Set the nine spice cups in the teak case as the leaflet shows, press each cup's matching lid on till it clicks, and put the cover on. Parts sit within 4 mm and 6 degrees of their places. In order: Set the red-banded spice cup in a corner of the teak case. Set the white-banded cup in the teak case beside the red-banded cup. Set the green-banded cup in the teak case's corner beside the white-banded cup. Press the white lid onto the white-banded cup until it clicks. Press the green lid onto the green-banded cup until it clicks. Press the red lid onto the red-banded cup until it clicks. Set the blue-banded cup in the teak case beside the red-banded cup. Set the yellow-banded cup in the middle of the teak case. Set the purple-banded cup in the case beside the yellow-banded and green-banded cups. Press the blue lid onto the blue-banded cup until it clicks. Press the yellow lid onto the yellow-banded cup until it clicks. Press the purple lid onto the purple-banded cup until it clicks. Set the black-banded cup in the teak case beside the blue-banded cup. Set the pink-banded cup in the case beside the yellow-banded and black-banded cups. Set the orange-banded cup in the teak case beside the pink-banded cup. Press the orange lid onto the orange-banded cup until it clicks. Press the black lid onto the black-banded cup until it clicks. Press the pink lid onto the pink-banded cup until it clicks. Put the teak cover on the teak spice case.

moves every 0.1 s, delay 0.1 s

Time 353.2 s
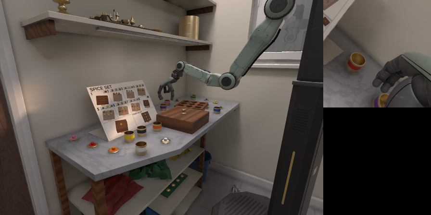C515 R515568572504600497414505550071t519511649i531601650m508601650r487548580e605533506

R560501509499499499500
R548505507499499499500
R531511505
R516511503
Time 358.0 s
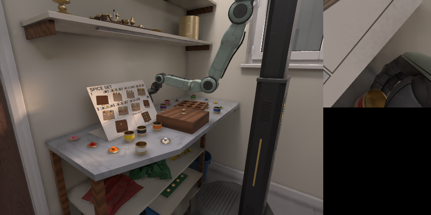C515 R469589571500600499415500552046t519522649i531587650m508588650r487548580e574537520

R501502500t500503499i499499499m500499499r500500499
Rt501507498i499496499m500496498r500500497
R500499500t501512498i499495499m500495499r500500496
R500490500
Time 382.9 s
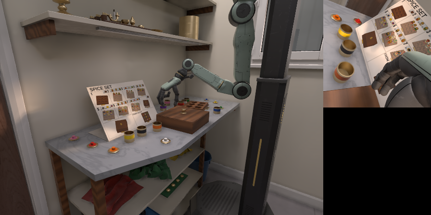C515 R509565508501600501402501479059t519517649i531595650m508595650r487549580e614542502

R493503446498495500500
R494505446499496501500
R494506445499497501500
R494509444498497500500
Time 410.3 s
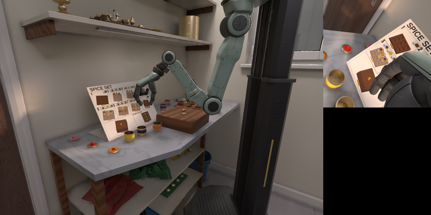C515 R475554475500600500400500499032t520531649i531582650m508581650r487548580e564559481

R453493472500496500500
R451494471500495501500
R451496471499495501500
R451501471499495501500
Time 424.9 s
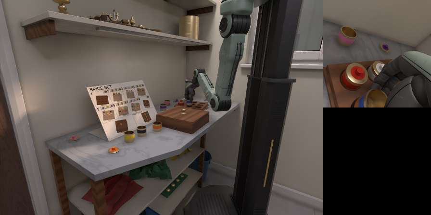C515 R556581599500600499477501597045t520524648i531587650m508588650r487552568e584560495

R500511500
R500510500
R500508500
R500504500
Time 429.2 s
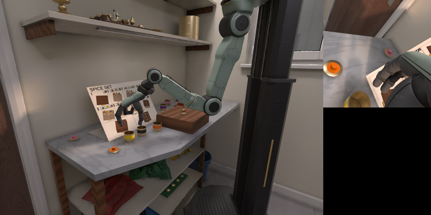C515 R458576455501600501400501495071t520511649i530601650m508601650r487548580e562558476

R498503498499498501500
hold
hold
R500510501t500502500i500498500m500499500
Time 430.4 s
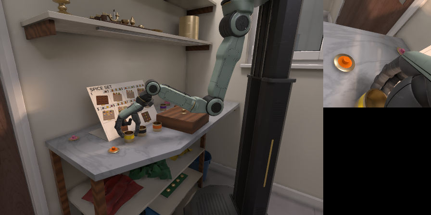C515 R456589453500600500400500490046t519523649i531588650m508588650r487548580e566559476

R501499500t501511498i500496499m500496498r500500496
R500488500500501500500
R500475500500502500500t501511498i499494499m500494498r500500496
R501466501500503500500m500493499
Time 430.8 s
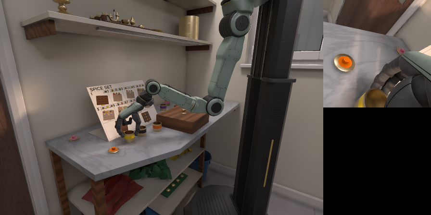C515 R457587453500600500400500491045t520524648i531588650m508588649r487548576e566559476

R503463505500504500500i499493499r500500497
R511467519500507500500r500501497
R521474533500510499500
R529482544500511499500r500501497
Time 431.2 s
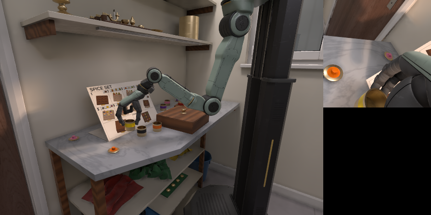C515 R459573456499600500400499498045t520523648i531587649m509587650r487549572e563558476

R532487551501512499500
R534492554501512499500r500501497
R535495554501512499500
R535497554501512499500
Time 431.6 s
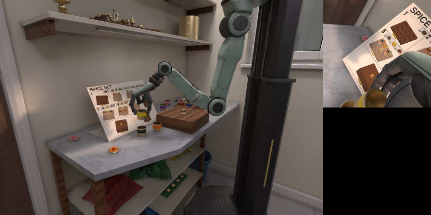C515 R473566477500600499401500515045t520523648i531587650m509586650r487550569e572560480

R535497554501512499500i499495499r499501499
R535497554501512499500
R535497554501513499500
R534498553501513499500
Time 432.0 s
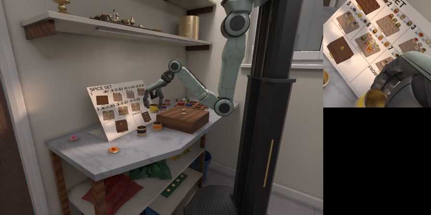C515 R488565501500600499406500533045t520523648i530587650m508586650r486551567e584561482

R533499552501512499500
R533499551501512499500
R532500550501513499500
R531500549502513499500
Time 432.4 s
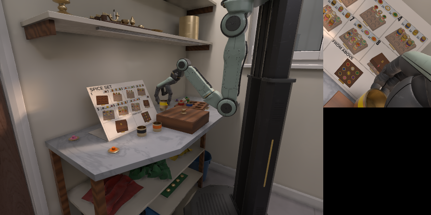C515 R503564523500600498413501550045t520523648i530587649m508586650r486551567e589561480

R531500549502512499500
R532500550501512499500
R533500551501513499500
R534500552501513499500
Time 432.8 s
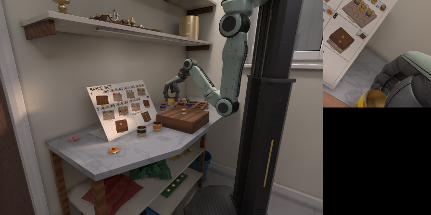C515 R517564544500600499424501565045t520523648i530587649m508586650r486551567e588561480

R534500554501513499500
R534499554501513499500
R535499555501513499500
R536499555501512499500
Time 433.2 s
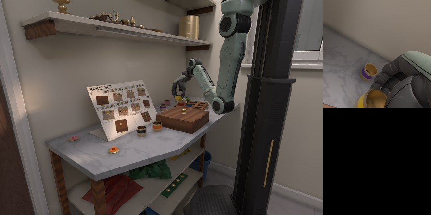C515 R532564567499600499438501578045t520523648i530587649m508586650r486551567e584561488

R535499554501512499500
R535499554501512499500
R535500555502512499500
R534503554502513499500
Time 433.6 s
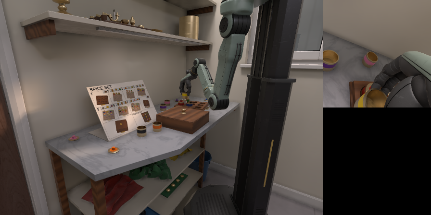C515 R550563594499600498455501589045t520523648i530587649m508586650r486551567e583558505

R533507551501514499500
R528511542501513499500
R518516527502510500500
R509515514502507500500
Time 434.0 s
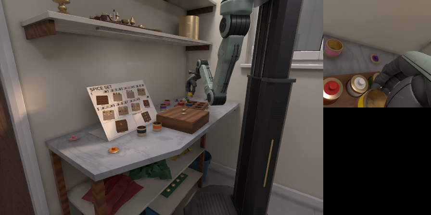C515 R562566612500600498471502596045t520523648i530587649m508586650r486551567e584556514

R504507505501504499500
R501501502
R500500501
hold
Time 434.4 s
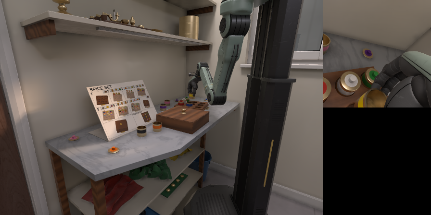C515 R565570616500600499477501597045t520523648i530587649m508586650r486551567e584556514

R500504500
R500512500501500500500
R500520501
R500523501
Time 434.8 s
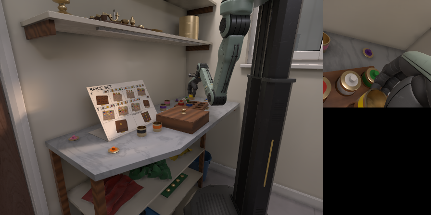C515 R565574616500600500477500597045t520523648i530587649m508586650r486551567e584557511

R500522501
R500518500
R500515499
R500513499
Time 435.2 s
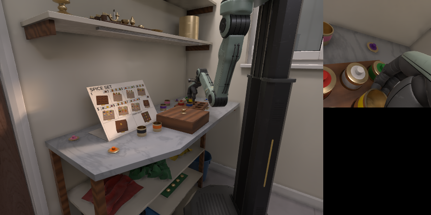C515 R565582616500600500477500597045t520523648i530587649m508586650r486551567e585557509

R500511500
R500509500
R500505500
hold
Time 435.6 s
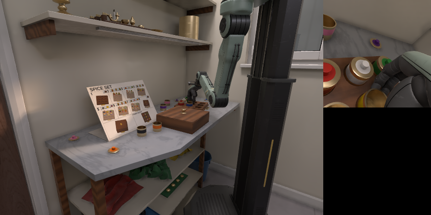C515 R565587616500600500477500597045t520523648i530587649m508586650r486551567e585558507

R500503500
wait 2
R500502500t500506499i500498500m500497499
R500501500t500501500i500499500m500499500
R500500500t500499500i500501500m500501500
R500497500
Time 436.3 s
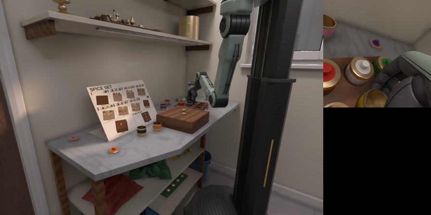C515 R565587616500600500477500597046t520522648i531587650m508586650r486551567e585558507

R500488500t500499500i500501500m500501500
R499478500i500501500m500501500
R494474498500498500500t500496500i500505500m500505500
R487477495499496500500t500493500i500509500m500510500r500498505
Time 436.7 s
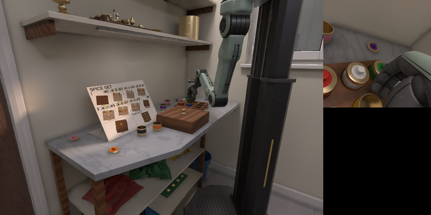C515 R564581616500600501477499597049t520521648i531589650m508588650r486551567e585558509

R473480489499495500500t500490500i500511500m500513500r501499506
R460481484500493500500t500493500m500509500r500500508
R451484480500492500500r500499507
R446487478500491500500t500499500
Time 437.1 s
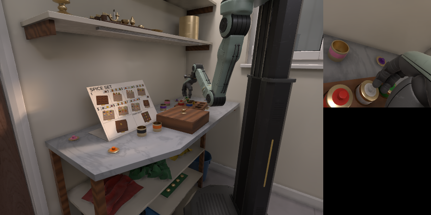C515 R551572611500600500468500595070t520511649i531600650m509601650r486550575e582557510

R445493478499490501500r501498504
R444498478499490501500
R444502477499490501500
R445506477500491501500
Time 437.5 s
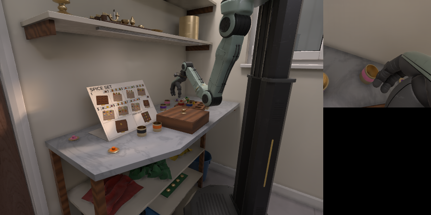C515 R526569601500600500455500589071t520511648i531600650m509601650r487548580e575556510

R448511479500492501500
R454515481500492501500
R469518487500493501500
R485519494500496501500
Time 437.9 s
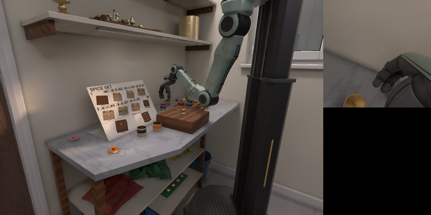C515 R504575593501600500444500583071t520511649i531600650m509601650r487548580e569556508

R495512498
hold
hold
hold
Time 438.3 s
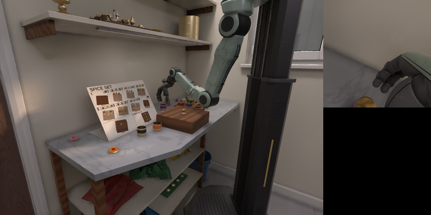C515 R502579592500600500442500582071t520511649i531600650m509601650r487548580e569557506

R501510500t500503500i500497500m500498500
R501518500t500506500i500494500m500495500
R500520500t500509500i500491500m500491500
R500517500500500500500t500511500i500490500m500489500
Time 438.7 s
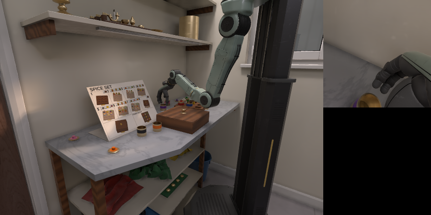C515 R502584592500600500442500582064t520514649i531596650m509598650r487548580e570557505

R500514499t500511500i500489500m500489500
R500510500t500509500i500496500m500495500
R500505500t500497500i500501500m500495500
Rt500502499i500499500m500499499
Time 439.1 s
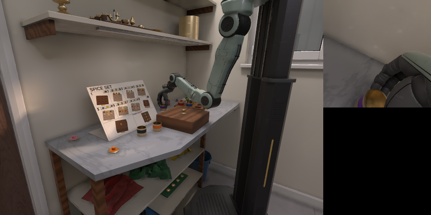C515 R502589592500600500442500582046t519523649i531588650m509588650r487548580e571558503

Rt501506499i500496500m500497499r500500497
R500499500t501512498i499494499m499496498r500500496
R500488500i499496499
R501477501500501500500t501512499i499494499m500494499r500500496
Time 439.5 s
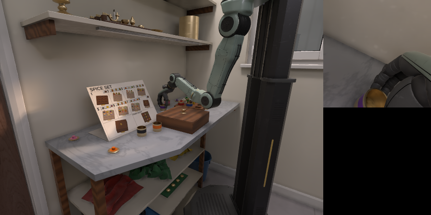C515 R502589592500600500442500582045t520523648i531587650m508587649r487548577e571558503

R505473503500502500500
R512473507500503499500r500500497
R524471515500504500500r500500497
R536471522500505500500
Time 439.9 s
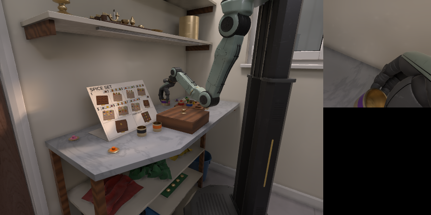C515 R506577594500600500445500584044t520524649i530587650m508586650r487548573e570557506

R545473526499506500500t500511498r500501497
R548476528499507499500
R550483530500507499500
R551489531500508499500r499501498
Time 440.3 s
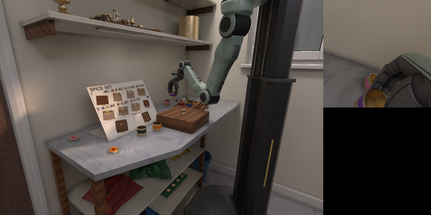C515 R526566605500600500453500588044t520524649i530587650m508586650r487549570e573555513

R552495531500508500500
R552499530500508500500
R552501530500508499500r500502499
R552503530500508499500
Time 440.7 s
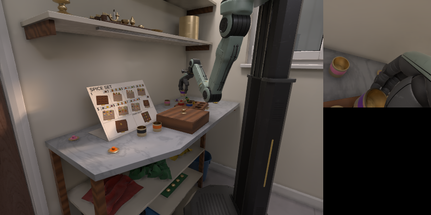C515 R549564619499600499464500593044t520524649i530587650m508586650r486550568e579553521

R549505529501508499500
R544508526501507499500
R532512519501505499500
R518514511501504499500
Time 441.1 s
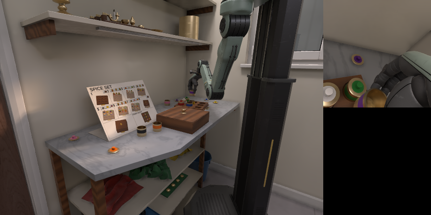C515 R570567631500600499475501597044t519524649i530587650m508586650r486552567e585550527

R507509504
R501503500
hold
hold
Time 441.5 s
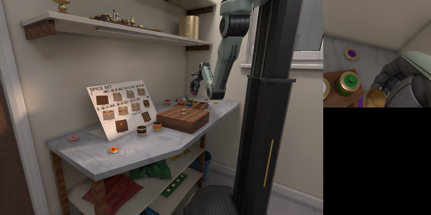C515 R573570632500600500477500597044t519524649i530587650m508586650r486552567e587550527

hold
R499500500
hold
hold
hold
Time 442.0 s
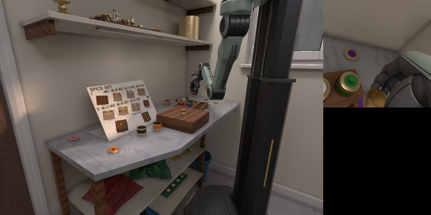C515 R573570632500600500477500597044t519524649i530587650m508586650r486552567e586550527

R499509500
R500518500500500501500
R500523499
R500522500
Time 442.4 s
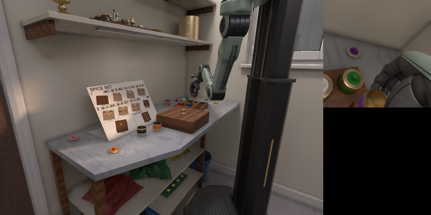C515 R573576632500600500477500597044t519524649i530587650m508586650r486552567e586551525

R500519500
R500516499
R500513499
R500511500
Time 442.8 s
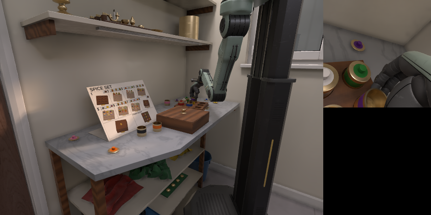C515 R573584632500600500477500597044t519524649i530587650m508586650r486552567e587552523

R500509500
R500508500
hold
hold
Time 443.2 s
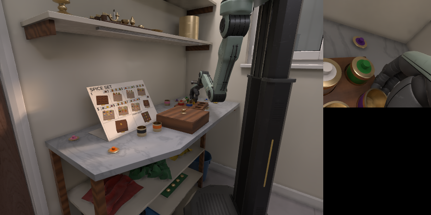C515 R573587633500600500477500597044t519523649i530587650m508586650r486552567e587553521

R500502499
hold
Rt501508498i500496499m500496499
R500501500t500503500i500498500m500499500
R500500500t500499500i500501500m500501500
R499499500
R499497500t500499500i500501500m500501500
R499488500i500501500m500501500
